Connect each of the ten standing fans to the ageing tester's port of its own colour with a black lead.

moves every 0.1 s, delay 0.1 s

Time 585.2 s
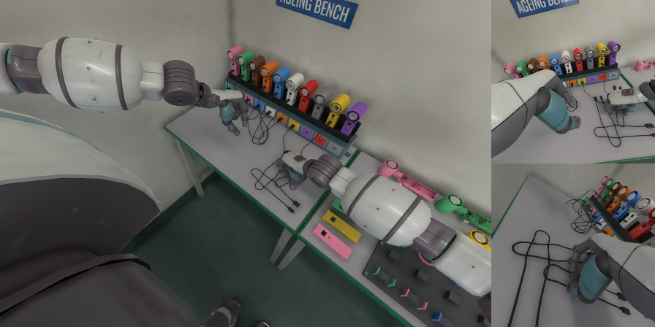C555 R542686365497600508465492593000t525545632i533561634m509554581e625608250 L496630378530594483448501414012t521465653i523419655m509446592e359547331

R498489500t500510497m500501498
R499483500t500510496m500501499
R497483495500501500500i497492495m500501499
R492485489500502501500
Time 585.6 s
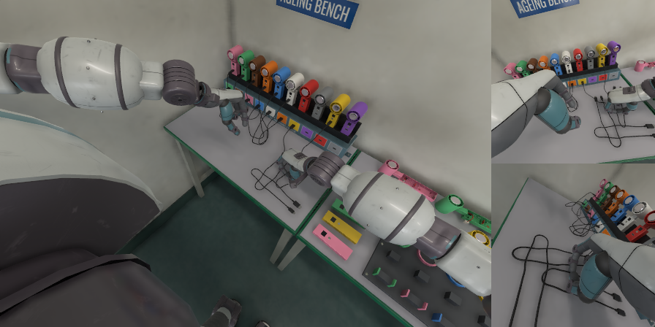C555 R542680364497600508466491594000t525546633i531562635m509556579e626607249 L496629378531594483448502414012t521465653i523419655m509446592e359547330

R487482483500505502500i499491494e503505489
R484475478501508503500e502508486
R481467475500512504500t502510495e500511483
R480462474500514505500e497513484
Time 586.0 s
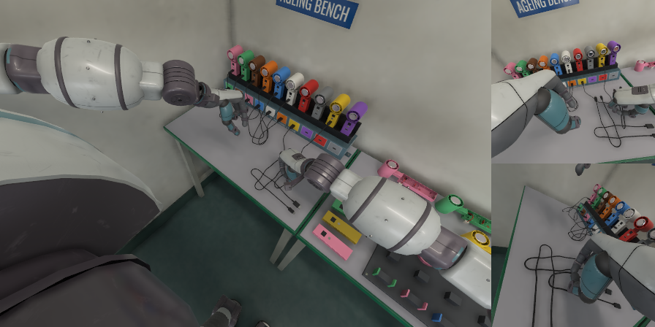C556 R536670356494599509477490597000t523546633i528562635m509556579e627610243 L496629377530594483448502414012t521465653i523419655m509446592e359547330

R480457475500514506500e495512488
R482455477500514506500e495510493
R485452481500514505500e495506500
R487450485500513504500e494503507
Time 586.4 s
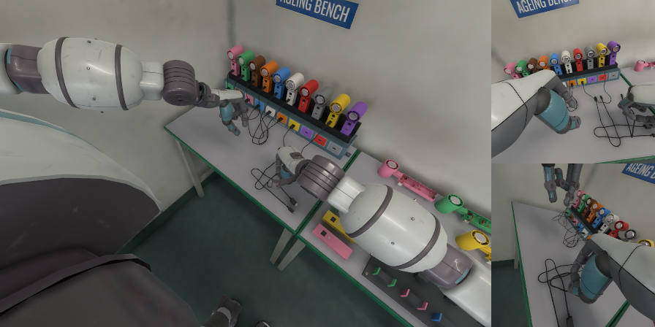C555 R528652347488599512497488599000t523546633i528562635m509556579e625614240 L496629378531594483448502414012t521465653i523419655m509446592e359547330

R488450488500512504500e493501512
R489449490500512504500e492500517
R491447492500512505500e491497521
R493447495500512505500e489495526 L502502500
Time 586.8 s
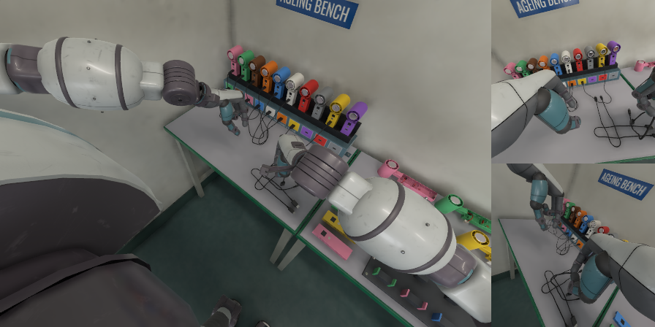C555 R524631342483597515515487598000t523546633i528562635m509556579e622614245 L496630378530594483448502414012t521465653i523419655m509446592e360547330

R495446499500512504500e488493530 L510506498500501500500
R500448502499513504500e487492531 L520514496500502500500
R514454506499516506500e492492521 L532521495500503500500
R530463510500520508500e498494510 L541527494500503500500
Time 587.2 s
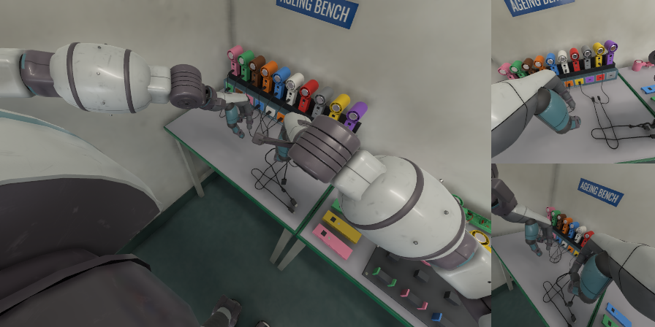C555 R525610343479596519535489593000t523546633i528562635m509556579e618612255 L503634376530594482446502416012t521465653i523419655m509446592e365554335

R544476512501522508500 L550531492500504500500
R550487513501522508500 L555534490501505500500
R552496513500521508500 L556534490501505500500
R550500512500520507500e508503483 L553533491501504500500
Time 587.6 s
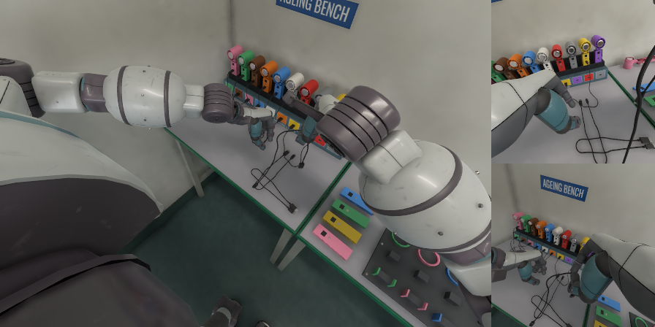C555 R544603348474593527562495578000t523546633i528562635m509556579e620612251 L524648373529594480441501419012t521465653i523419655m509446592e380573345

R543503510501517506500e508502484 L545529492501503500500
R535503509501513504500 L536524493501503500500
R524503506500509503500 L526517495
R516501504500506501500 L517510497e516510505
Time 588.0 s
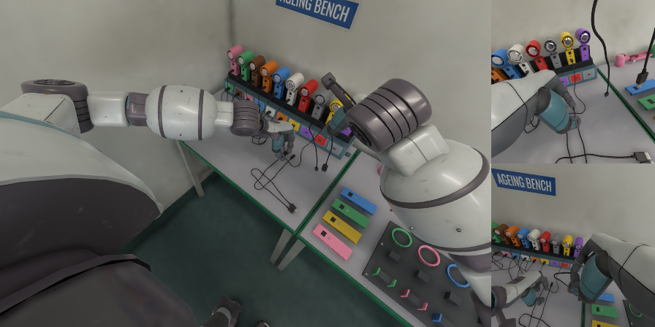C555 R558604352473591532576500565000t523546633i528562635m509556579e622613246 L540658370528594480437502422012t521465653i523419655m509446592e394586349

R508501502 L508505499500501500500e508503503
Le502500501
hold
hold
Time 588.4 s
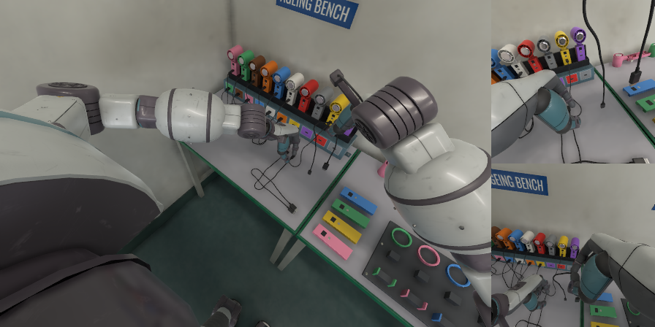C555 R561604353474591533578500563000t523546633i528562635m509556579e623613246 L542659370528594479437502423012t521465653i523419655m509446592e397587350

hold
hold
hold
hold
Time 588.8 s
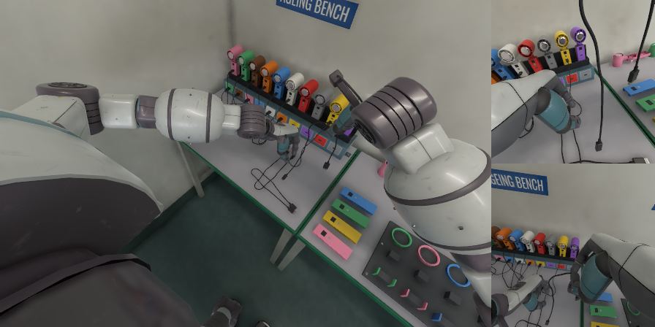C555 R561604353474591533578500563000t523546633i528562635m509556579e623613246 L542659370528594479437502423012t521465653i523419655m509446592e397587350

hold
hold
hold
hold
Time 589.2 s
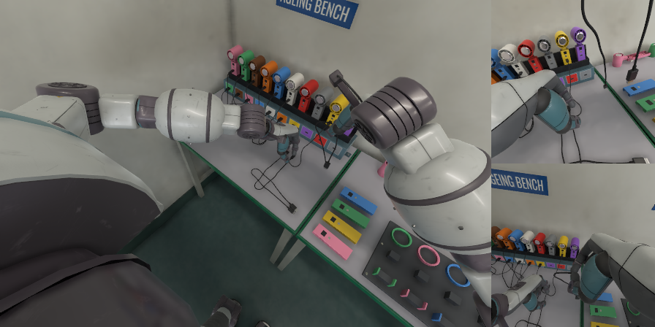C555 R561604353474591533578500563000t523546633i528562635m509556579e623613246 L542659370528594479437502423012t521465653i523419655m509446592e397587350

hold
hold
hold
hold
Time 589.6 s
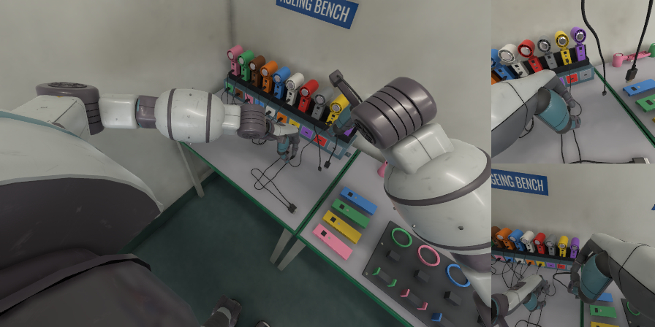C555 R561604353474591533578500563000t523546633i528562635m509556579e623613246 L542659370528594479437502423012t521465653i523419655m509446592e397587350

hold
hold
hold
hold
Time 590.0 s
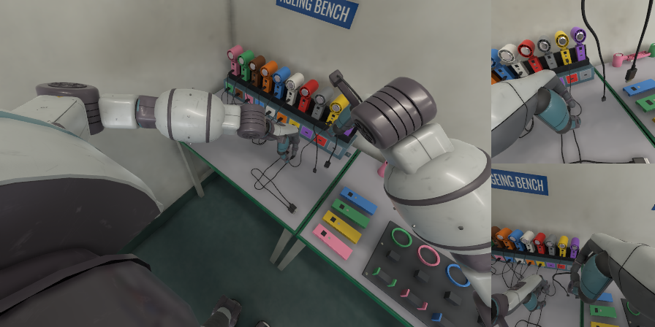C555 R561604353474591533578500563000t523546633i528562635m509556579e623613246 L542659370528594479437502423012t521465653i523419655m509446592e397587350

hold
hold
hold
hold
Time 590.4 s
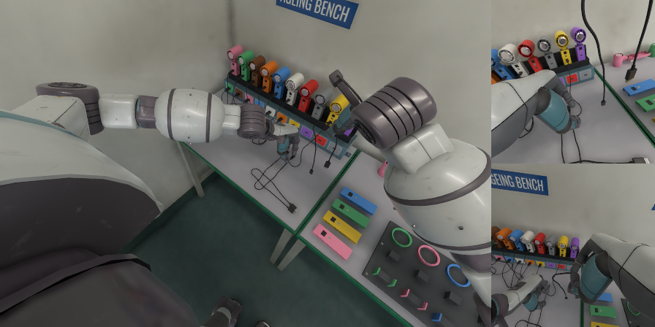C555 R561604353474591533578500563000t523546633i528562635m509556579e623613246 L542659370528594479437502423012t521465653i523419655m509446592e397587350

hold
hold
hold
hold
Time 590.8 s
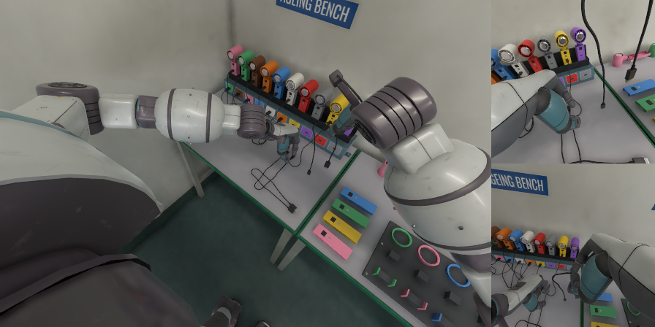C555 R561604353474591533578500563000t523546633i528562635m509556579e623613246 L542659370528594479437502423012t521465653i523419655m509446592e397587350

hold
hold
hold
hold
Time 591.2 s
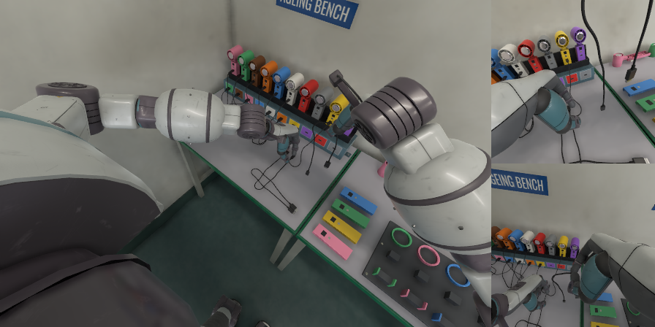C555 R561604353474591533578500563000t523546633i528562635m509556579e623613246 L542659370528594479437502423012t521465653i523419655m509446592e397587350

hold
hold
hold
hold
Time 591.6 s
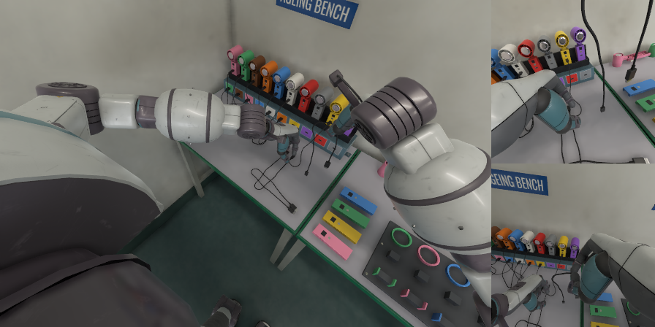C555 R561604353474591533578500563000t523546633i528562635m509556579e623613246 L542659370528594479437502423012t521465653i523419655m509446592e397587350

hold
hold
hold
hold
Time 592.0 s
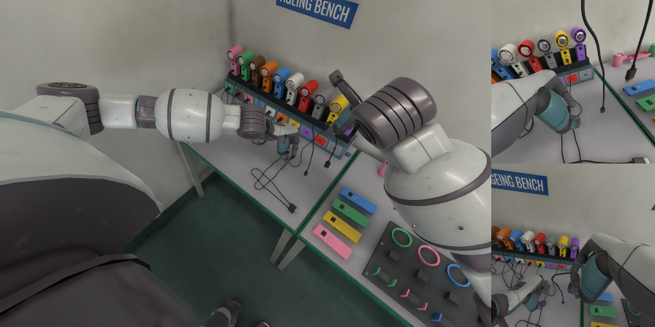C555 R561604353474591533578500563000t523546633i528562635m509556579e623613246 L542659370528594479437502423012t521465653i523419655m509446592e397587350

hold
hold
L503500495500496499500
L507499488501493499500
L512500480501490498500
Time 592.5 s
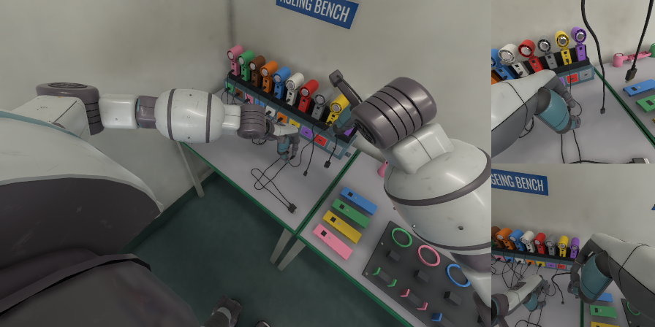C556 R561604353474591533578500563000t523546633i528562635m509556579e623613245 L543659368529594480439502420012t521465653i523419655m509446592e397589349

L516501478501489498500
L520506477500490498500
L523510479500492499500e523527495
L521515483
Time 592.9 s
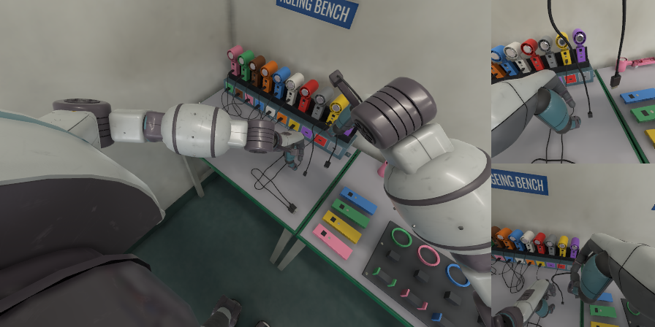C555 R561604353474591533578500563000t523546633i528562635m509556579e623613246 L550660360534593485451504413012t521465653i523419655m509446592e404600346

L517516488
L510514492
L506509495
L500505495
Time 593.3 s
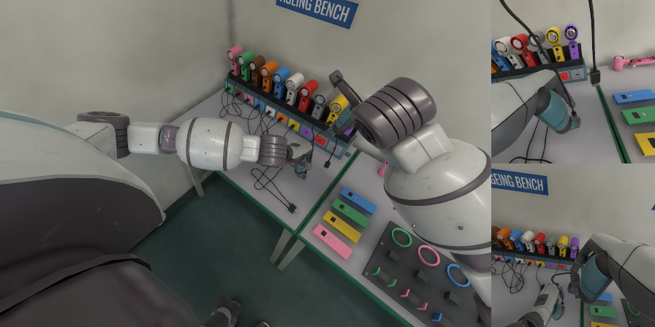C555 R561604353474591533578500563000t523546633i528562635m509556579e623613246 L556666356534593486453504412012t521465653i523419655m509446592e409606345

L497502494
L495501494
L495501495
L497500496
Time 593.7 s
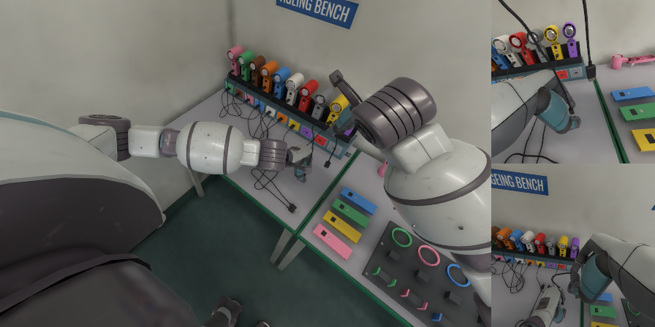C555 R561604353474591533578500563000t523546633i528562635m509556579e623613246 L555667353534593486453504412012t521465653i523419655m509446592e408606344

hold
hold
hold
L500500503t500498501i501505500
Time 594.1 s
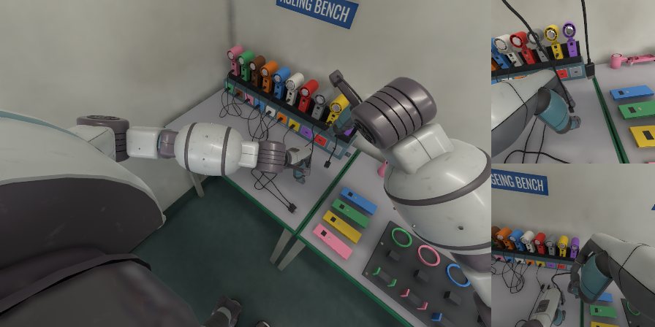C555 R561604353474591533578500563000t523546633i528562635m509556579e623613246 L554667353534593486453504412012t521465653i523419655m509446592e408606343

L500500505t500496501i501506500
L500499506500500501500t500495500i501507500
L500499505t500494500i501506500
L500499505499500501500t500494500i501506500
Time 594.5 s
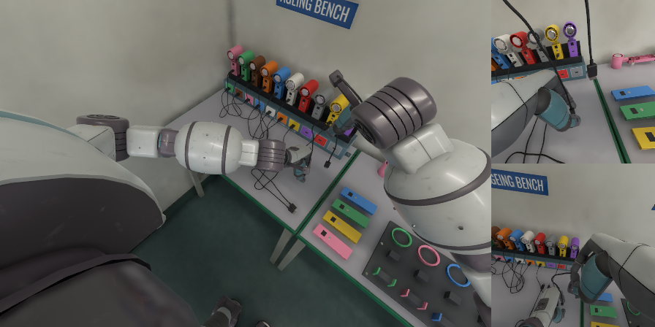C555 R561604353474591533578500563000t523546633i528562635m509556579e623613246 L554666354533593486453504412004t521461654i524426655m509446592e408606344

L500500505t500495500i501506500
Lt500494500i501506500
Lt500498499i500504499
Lt501493497i501508497m500500499
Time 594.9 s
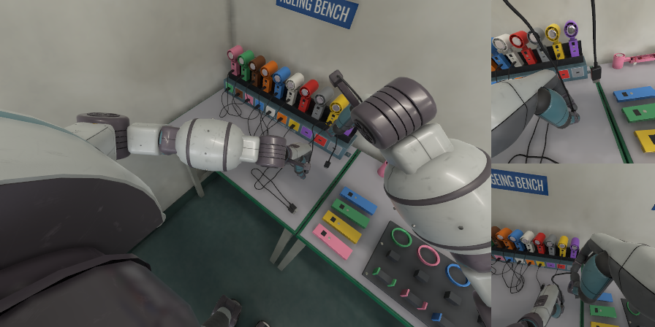C555 R561604353474591533578500563000t523546633i528562635m509556579e623613246 L554666356533593485453502412000t521456654i525431656m509446592e408605345

Lt501487495i502513494m500500496
Lt502479493i502513494
Lm500500496
Li503516494m500500496
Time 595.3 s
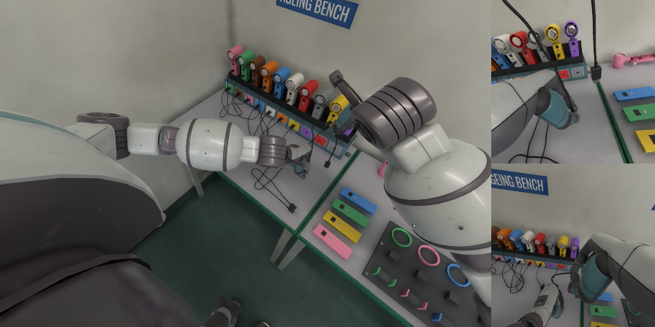C555 R561604353474591533578500563000t523546633i528562635m509556579e623613246 L554666356533593485453503412000t521454653i525433655m509446589e408605345

Lt503483495m500500496
R505502498501500501500 L501499500502503502500
R513505496501499501500 L504495501505507506500m500500496
R524509493501498502500 L508491501508512510500e518487518
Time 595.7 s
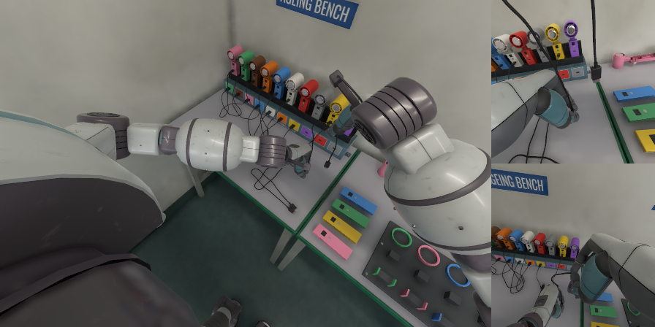C556 R562605352473590533578500563000t523546633i528562635m509556579e624614242 L555666356531594486451503413000t521454653i525432655m509446584e410604346

R532512491502497502500 L512487501511517514500m500500496e525482523
R537516489502497503500 L513486501514521517500e531481524
R538515489502496503500 L515483501517524519500m500499498e536479524
R537517490502496503500 L514484501518526521500
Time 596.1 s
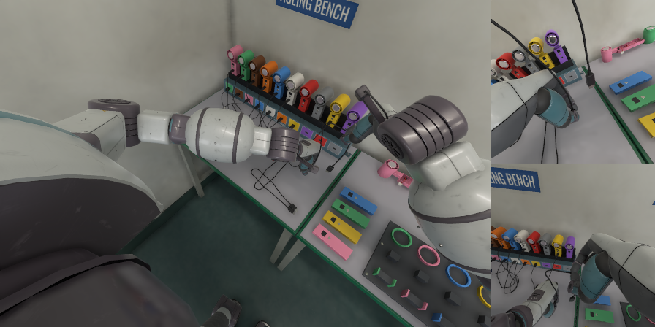C556 R574609349469589534575501566000t523546633i528562635m509556579e631613225 L558661357509600498430505429000t521454653i525432655m509446580e421597355

R537518491503496503500 L514485501518526522500
R537520491503496503500 L514487501517526522500
R538520491503495503500e514490456 L514487501517526521500
R537521492503495503500e512489459 L514487502518526521500e542476516
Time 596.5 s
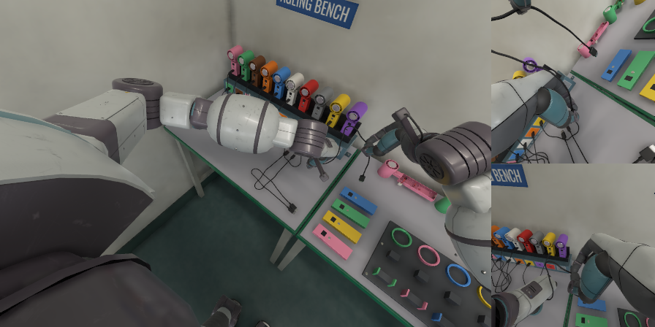C555 R589617345464587535571501571000t523546633i528562635m509556579e637611207 L562655359483595525409494460000t521454653i525432655m509445579e438588363

R536523494503495504500e509490462 L513490501518525521500e542475514
R533525495503494504500 L513491502518525521500
R533527497504494504500 L511493502517525522500
R530531500504493504500 L511494503517526522500
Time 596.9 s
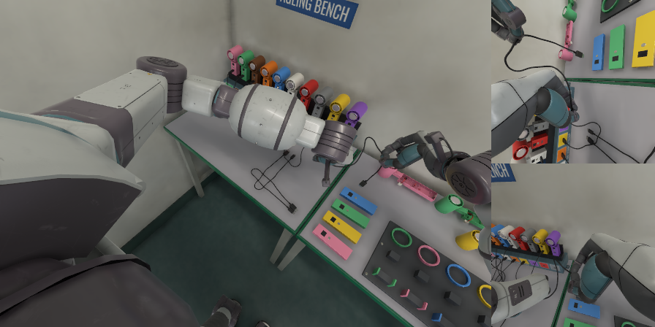C555 R603626343457584534565502576000t523546633i528562635m509556579e640607194 L567651361472578556404473490000t521454653i525432655m509445579e454579368

R526534502504493505500 L511495504517526521500
R521536506504493505500 L510497506518526521500e532477504
R515539509505492505500 L509500507518525521500e531477503
R507539513505492505500 L509501507517525521500e529478502
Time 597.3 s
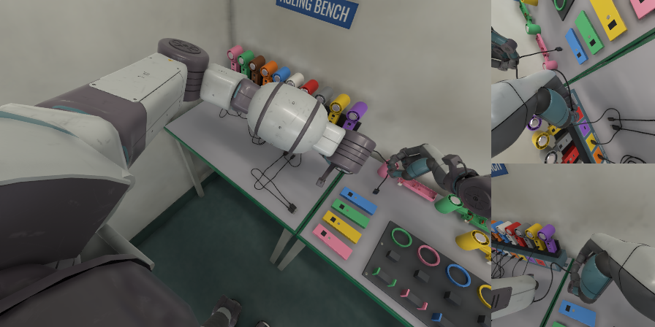C555 R612640345448579534556502583000t523546633i528562635m509556579e640607190 L571648364478552582418445513000t521454653i525432655m509445579e467570370

R500538516504493505500 L509505509517525521500e526481501
R494533517504494505500 L508506511517526521500e524481500
R491526515503495504500 L508507512517526521500
R492518511502496502500 L509507514517525521500
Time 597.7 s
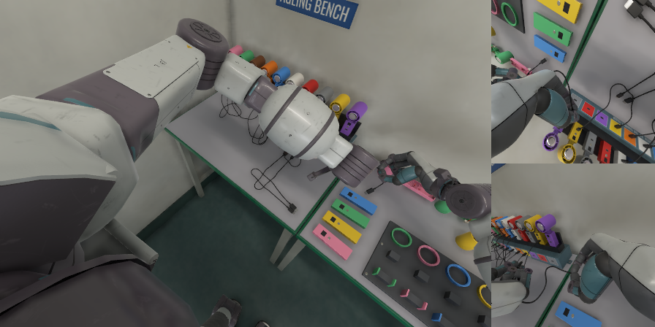C555 R612654350439572532547501588000t523546633i528562635m509556579e637611195 L576649368499526597445419521000t521454653i525432655m509445579e476562370

R493512508501497501500 L510507515518525521500t504484495m500499499
R496507505501499501500 L514508519516524519500
L520509526514521517500e521483497
L524509530509514512500e520488496
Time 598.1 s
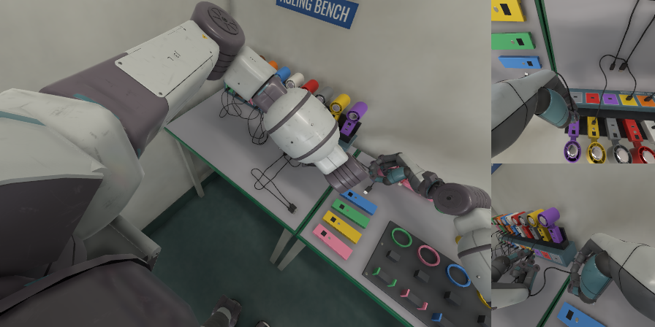C555 R609659353437571531544500590000t523546633i528562635m509556579e636613198 L582651376529506596477404513000t522454653i525432655m509444578e485556369

R500500500 L525507530504507506500e516495496
L521505525e510500497
L515502518
L509500510
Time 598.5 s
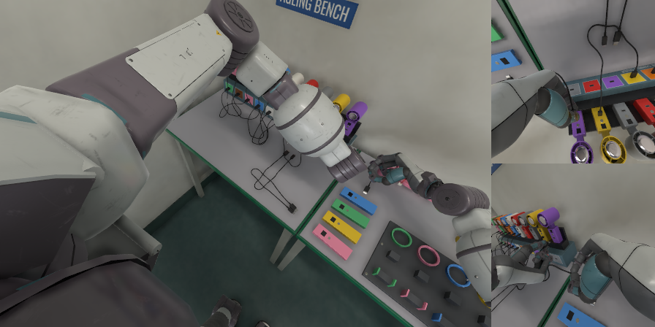C555 R609659353437571532545500590000t523546633i528562635m509556579e636613198 L591654386537503593486401509000t522454653i525432655m509444578e489554368

hold
hold
hold
hold
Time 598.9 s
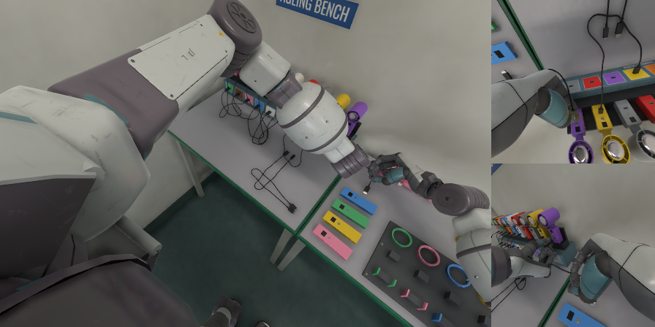C555 R609659353437571532545500590000t523546633i528562635m509556579e636613198 L593654388537503593486402509000t522454653i525432655m509444578e490555368

L500499501499500500500
L500498501497500501500
L500498502496501501500
L501498502496501501500
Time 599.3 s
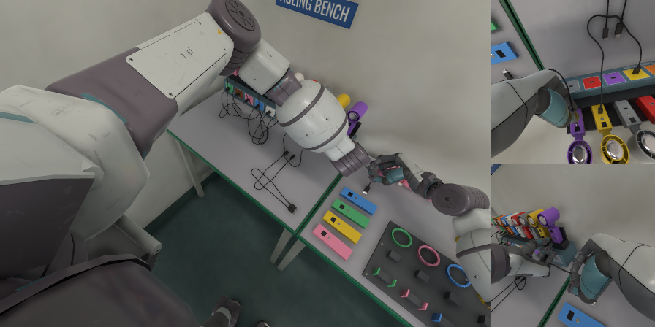C555 R609659353437571532545500590000t523546633i528562635m509556579e636613198 L593653389538507592486402513000t522454653i525432655m509444578e489553368

hold
L502499501
L502500502
L503500503
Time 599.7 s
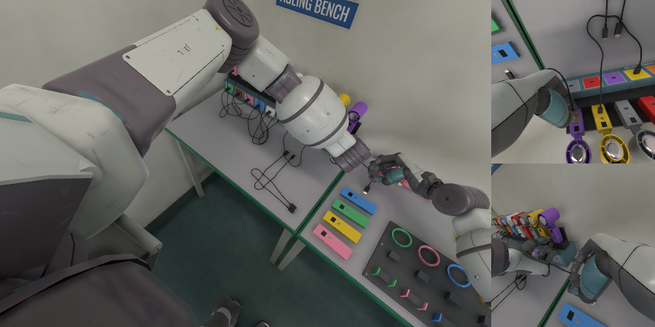C555 R609659353437571532545500590000t523546633i528562635m509556579e636613198 L594653390538509592487402515000t522454653i525432655m509444578e489553368

L502500503
L502500502
L502500502
L503500502
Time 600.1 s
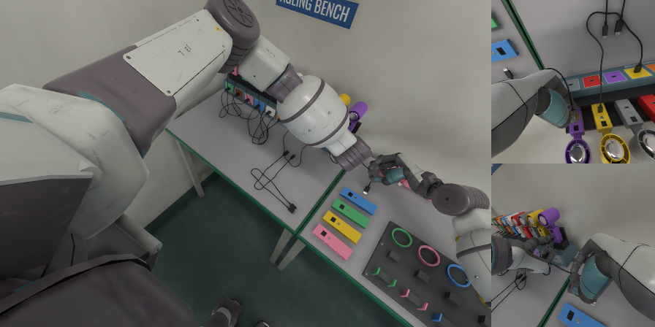C555 R609659353437571532545500590000t523546633i528562635m509556579e636613198 L595653391538509592487402515000t522454653i525432655m509444578e490553368

L503500502
L503500502
hold
hold
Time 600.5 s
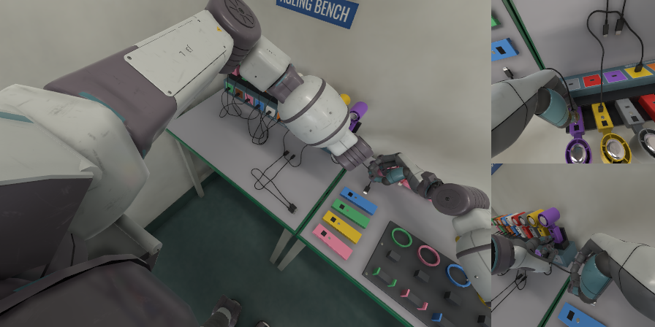C555 R609658353437571532545500590000t523546633i528562635m509556579e636613198 L595653391538509592487402515000t522454653i525432655m509444578e490553368

L502500503502500503500
L502500503503500504500t505477491i504525489m500500501
L502499503499500499500t504475490i504526488
L502499503495500494500
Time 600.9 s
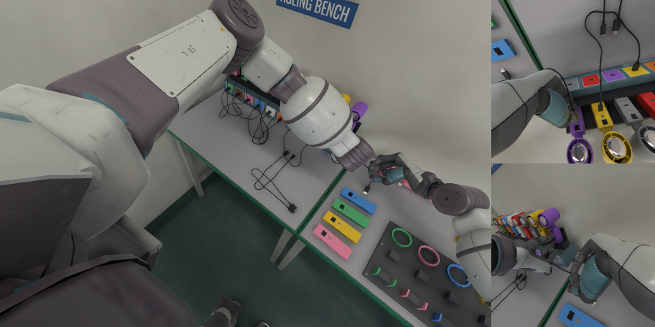C555 R609659353437571532545500590000t523546633i528562635m509556579e636613198 L595653391538508592489402514000t522453653i525433655m509444579e491553368

L501499504499500498500
L502500504504500504500
L503500503502500501500e506497498
L503499503497500496500
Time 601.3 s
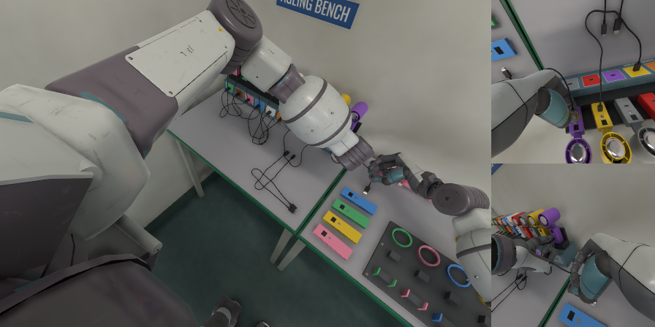C555 R609658353437571532545500590000t523546633i528562635m509556579e636613198 L596653391538508592488402513000t522453653i526433655m509444579e491553368

L502499504499500499500
L502500504503500504500
L503500503501500501500
L503499504497500496500
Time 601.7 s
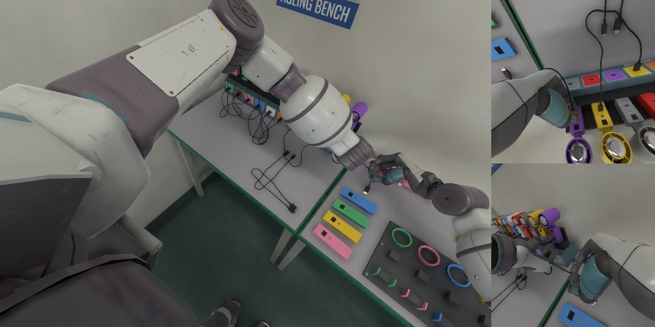C555 R609659354437571532545500590000t523546633i528562635m509556579e636613198 L596653391538509592489402514000t522453653i526433655m509444579e492552368

L502499504499500498500
L502500504504500504500
L503500503503500503500
L503499503499500499500
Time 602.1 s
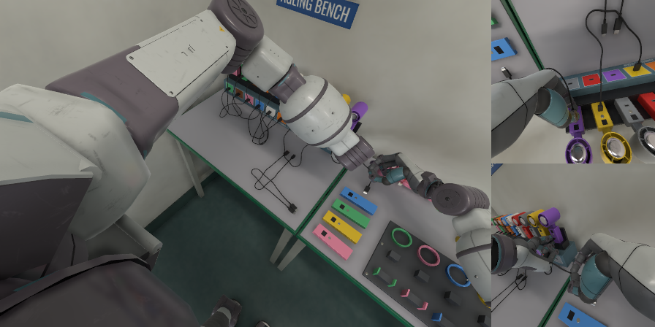C555 R609658354437571532545500590000t523546633i528562635m509556579e636613198 L596653391538508592490401513000t522453653i526433655m509444579e492553368

hold
hold
hold
hold
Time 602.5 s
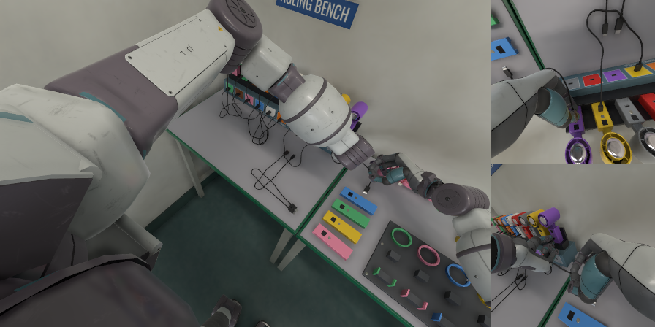C555 R609658354437571532545500590000t523546633i528562635m509556579e636613198 L596653391538509592488402515000t522453653i526433655m509444579e491553368

L503500504503500502500t505472488i505530485
L502500504504500503500t505469487i505533484m500500499
L502500504499500498500t506468486i506533483
L503499505494500493500
